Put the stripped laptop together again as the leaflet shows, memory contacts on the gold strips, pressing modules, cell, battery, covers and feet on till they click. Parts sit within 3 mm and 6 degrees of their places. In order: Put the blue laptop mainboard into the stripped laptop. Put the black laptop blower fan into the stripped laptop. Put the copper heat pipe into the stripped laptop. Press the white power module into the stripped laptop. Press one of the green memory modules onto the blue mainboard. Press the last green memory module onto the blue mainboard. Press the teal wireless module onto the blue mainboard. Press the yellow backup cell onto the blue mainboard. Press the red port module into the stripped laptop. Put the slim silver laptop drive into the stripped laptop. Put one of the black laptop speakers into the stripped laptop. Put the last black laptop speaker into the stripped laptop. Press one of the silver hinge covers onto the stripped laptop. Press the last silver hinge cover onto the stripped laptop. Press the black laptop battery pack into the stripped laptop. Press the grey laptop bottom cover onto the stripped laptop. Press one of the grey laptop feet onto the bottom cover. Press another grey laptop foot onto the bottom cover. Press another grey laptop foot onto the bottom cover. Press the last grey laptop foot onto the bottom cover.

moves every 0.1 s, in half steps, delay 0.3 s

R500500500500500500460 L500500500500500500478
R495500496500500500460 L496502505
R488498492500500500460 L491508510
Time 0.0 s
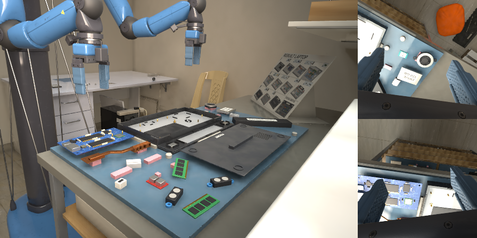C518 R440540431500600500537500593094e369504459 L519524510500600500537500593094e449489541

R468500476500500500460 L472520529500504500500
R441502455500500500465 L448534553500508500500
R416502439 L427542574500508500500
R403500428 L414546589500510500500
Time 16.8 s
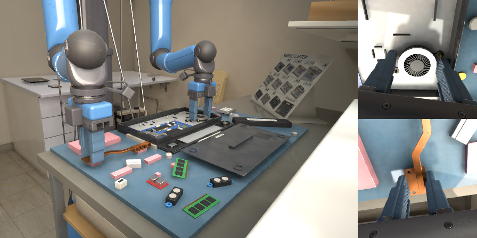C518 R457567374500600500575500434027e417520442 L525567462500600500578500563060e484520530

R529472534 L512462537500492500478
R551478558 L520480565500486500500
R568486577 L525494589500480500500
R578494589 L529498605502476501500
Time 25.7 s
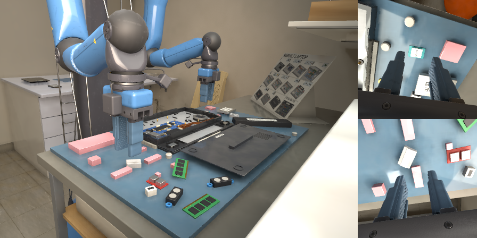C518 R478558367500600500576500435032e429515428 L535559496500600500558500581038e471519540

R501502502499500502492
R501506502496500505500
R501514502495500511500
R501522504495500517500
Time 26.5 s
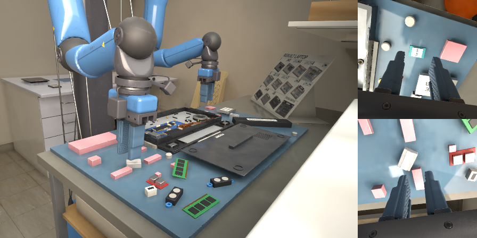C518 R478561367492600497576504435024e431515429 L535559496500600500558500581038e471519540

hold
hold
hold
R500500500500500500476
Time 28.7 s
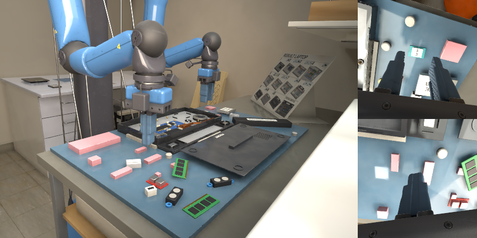C518 R488561388500600500594500466000e427518438 L535559496500600500558500581038e471519540

R554500625502434501500
R554500625502434499500
R554500625502434499500
R550500618502440501500
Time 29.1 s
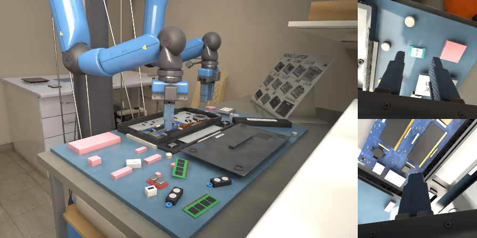C518 R499561415500600499599500515000e426519446 L535559496500600500558500581038e471519540

R546498604500446500500
R533498577501460498500
R520500544502476499500
R509500519502490501500
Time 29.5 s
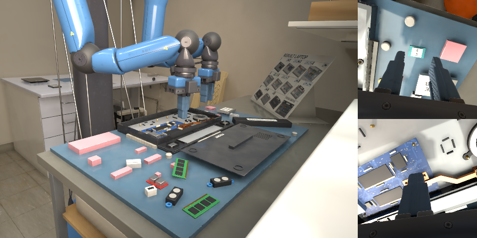C518 R510561442500600499580501560000e432518450 L535559496500600500558500581038e471519540

hold
hold
R500500500
hold
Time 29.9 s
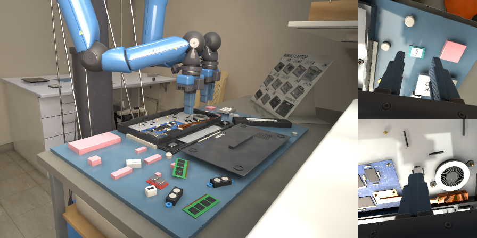C518 R514561454500600499566500575000e436517453 L535559496500600500558500581038e471519540

hold
R498500493500502500532
R496500480500508500500
R489498453500524500500
R484498424500540500500
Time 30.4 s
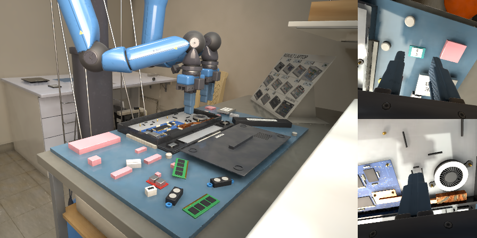C518 R514561454500600500566500575000e436517453 L535559496500600500558500581038e471519540

R477500399500554500500
R471500382500562500500
R471500376500564500500
R472500374498566499500
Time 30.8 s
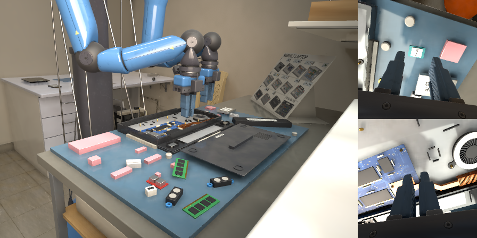C518 R512560441500600500581500558019e434517450 L535559496500600500558500581038e471519540

R472500372498566499500
R472500372498566501500
R472498374499566502500
R472498374500566500500
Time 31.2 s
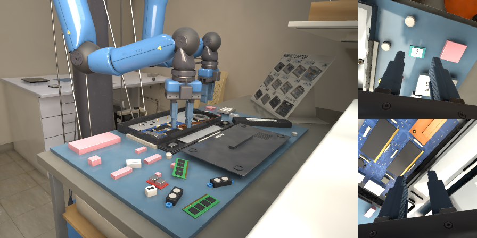C518 R506561414501600500599499513032e433517444 L535559496500600500558500581038e471519540

R472498372498566499500
R472498372498566501500
R472498374498566501500
R473500377498564499500
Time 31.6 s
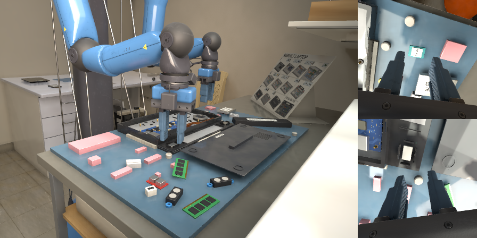C518 R500561386500600501593500463032e436515434 L535559496500600500558500581038e471519540

R475500390498558499500
R480498408498548499500
R487496442498530501500
R494498471498514501500
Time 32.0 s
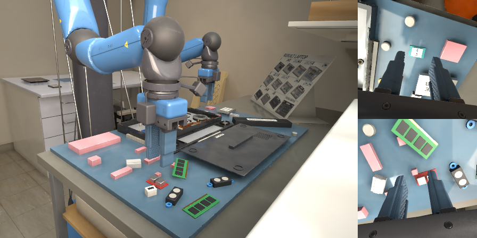C518 R494561359500600501565500424032e440509420 L535559496500600500558500581038e471519540

R499498489
R501498498500502500500
hold
hold
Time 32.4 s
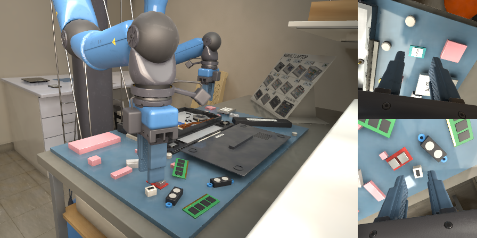C518 R492561348500600500548500412032e442504411 L535559496500600500558500581038e471519540

R500504500500498500492
R499508502
R501516502
R501526502
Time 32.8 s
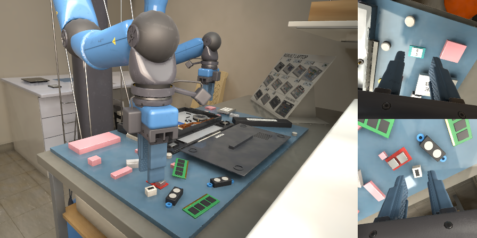C518 R492560348500600500548500412032e443504411 L535559496500600500558500581038e471519540

R500530500
R500530500
R500520500
R500510500
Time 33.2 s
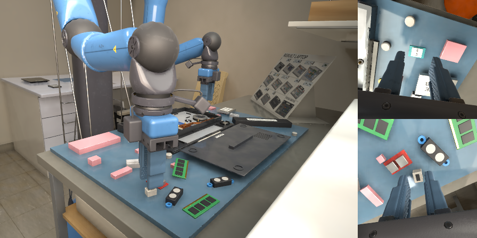C518 R492565348500600500548500413024e443504411 L535559496500600500558500581038e471519540

hold
R500500500
hold
hold
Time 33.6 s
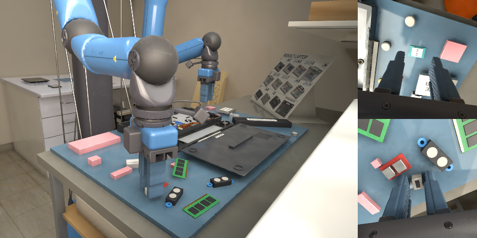C518 R492569348500600500548500413024e443504411 L535559496500600500558500581038e471519540

R500500500500500500476
hold
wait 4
R499494502
R499482502
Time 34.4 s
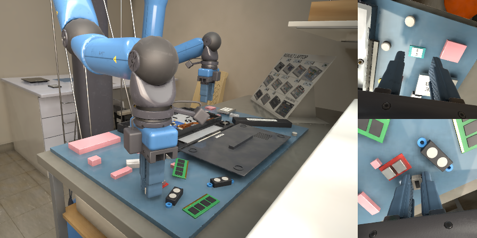C518 R492569348500600500548500413014e443504411 L535559496500600500558500581038e471519540

R502468513500492500500
R507456538500480500500
R516460570500466500500
R523478601500448500500
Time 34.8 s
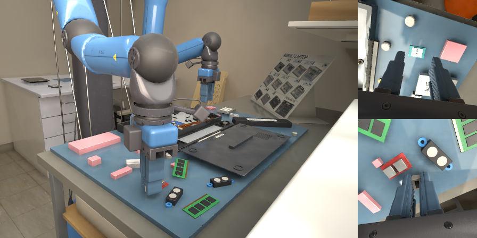C518 R492567348500600500548500413013e443504411 L535559496500600500558500581038e471519540

R528492621502436501500
R529498630502432501500
R530502635502432501500
R532502635502430501500
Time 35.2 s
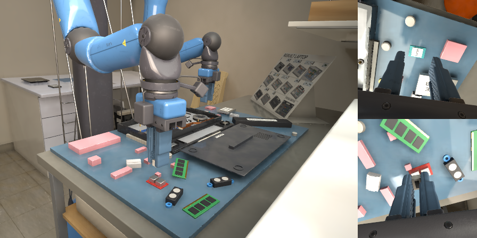C518 R495560362500600499569499428013e440509421 L535559496500600500558500581038e471519540

R532500635502430501500
R530500635502430501500
R530502635502430501500
R532502635502430501500
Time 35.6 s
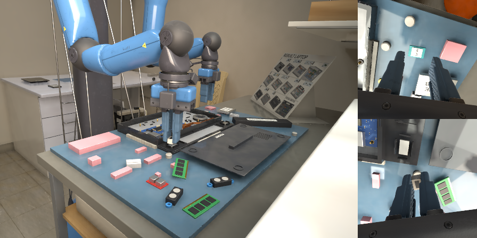C518 R501560391500600499596500471013e436515435 L535559496500600500558500581038e471519540

R532500635502430499500
R530500635502430499500
R528502626500434500500
R526502613500440500500
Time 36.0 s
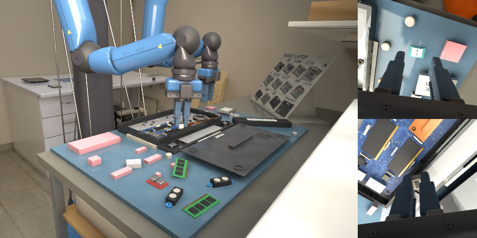C518 R507560420500600499597501523013e433517445 L535559496500600500558500581038e471519540

R520500586502456499500
R512500550502474499500
R506500523502488501500
hold
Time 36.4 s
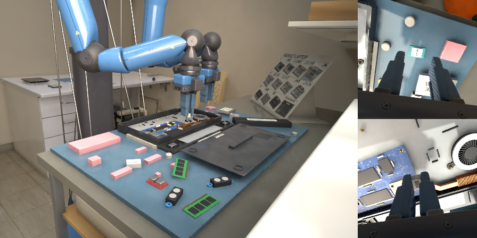C518 R513560447500600499575501567013e435517451 L535559496500600500558500581038e471519540

hold
hold
hold
R500502500
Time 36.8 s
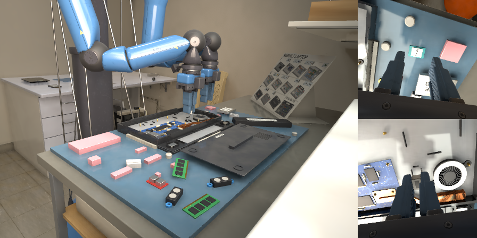C518 R514560454500600500566500575013e436517453 L535559496500600500558500581038e471519540

R500506500
R500512500
R498518499
R498520499
R500518500
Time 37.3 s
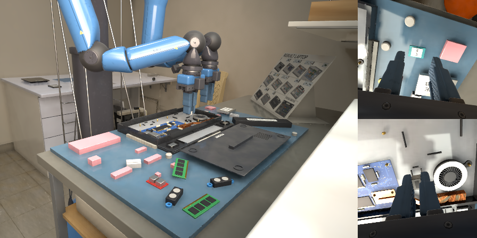C518 R515561454500600500566500575013e436517453 L535559496500600500558500581038e471519540

R500514500
R499512502
R500512500
R500512500
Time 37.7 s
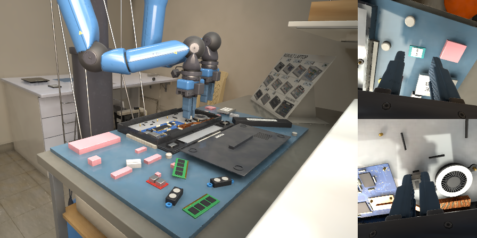C518 R514565454500600500566500575013e435517452 L535559496500600500558500581038e471519540

R500514500
R500516500
R500510500
R500502500
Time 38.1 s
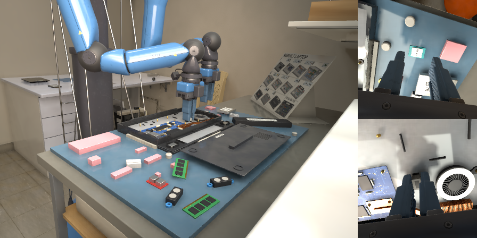C518 R514567454500600500566500575013e435517453 L535559496500600500558500581038e471519540

hold
R500500500
hold
hold
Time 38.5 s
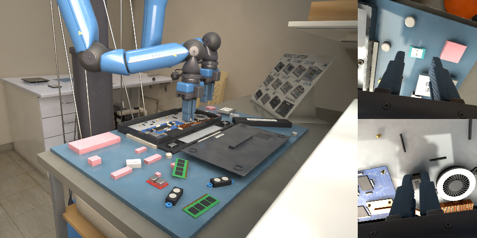C518 R514567454500600500566500575013e435517453 L535559496500600500558500581038e471519540

R500500500500500500510
R500500500500500500507
hold
hold
hold
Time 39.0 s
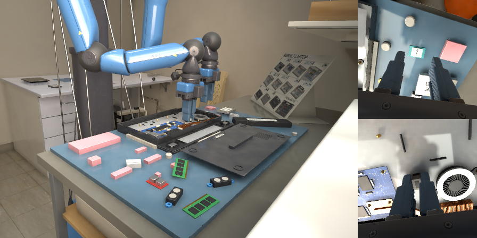C518 R514567454500600500566500575013e435517453 L535559496500600500558500581038e471519540

hold
R500496500
R500486500
R500474492500502500500
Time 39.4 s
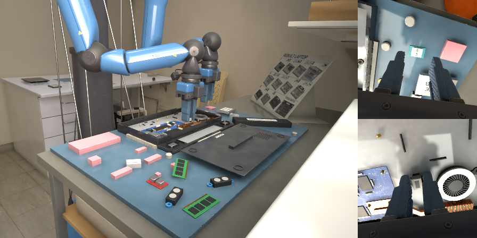C518 R514567454500600500566500575020e435517453 L535559496500600500558500581038e471519540

R497462476500508500500
R494466446500522500528
R491482407500536500500
R486494381500544500500
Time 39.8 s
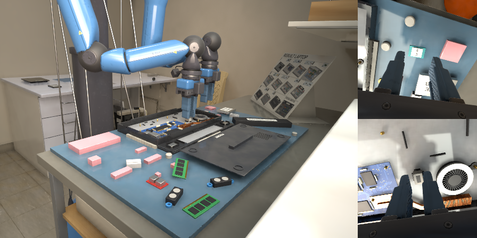C518 R514563453500600500567500574020e435517452 L535559496500600500558500581038e471519540

R484500368500550500500
R484500361500552500500
R484500361498552501500
R482500361498554501500
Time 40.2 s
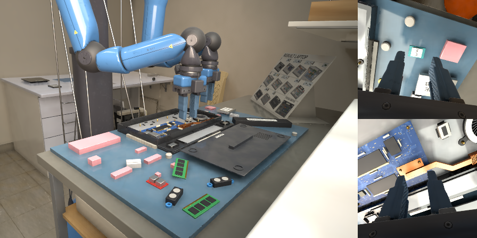C518 R512559431500600501585499553038e435517448 L535559496500600500558500581038e471519540

R483500359498554499500
R484500368498550499500
R486500381498544501500
R490500409499534502500
